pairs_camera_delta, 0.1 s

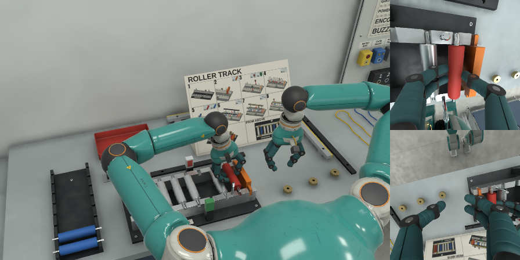R 265 102 1213, -1 79 62, -99 8 -12, 35, tips 0 -26 145, 12 26 146, -12 26 146. L 118 145 1313, 25 70 67, 92 -39 7, 22, tips 0 20 145, 12 -19 146, -12 -19 146. Base. Camera 1003, 0 -78 -62

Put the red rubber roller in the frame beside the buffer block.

R: position x=+0 y=+0 z=+0 thumb thumb_x=+0 thumb_y=-1 thumb_z=+0 index index_x=+0 index_y=-1 index_z=+0 middle middle_x=+0 middle_y=-1 middle_z=+0 | L: position x=+0 y=+4 z=+3 grip=-15 thumb thumb_x=+0 thumb_y=-15 thumb_z=-6 index index_x=+0 index_y=+11 index_z=-3 middle middle_x=+0 middle_y=+13 middle_z=-4 | base forward=+0 left=+0 turn_left=+0.0
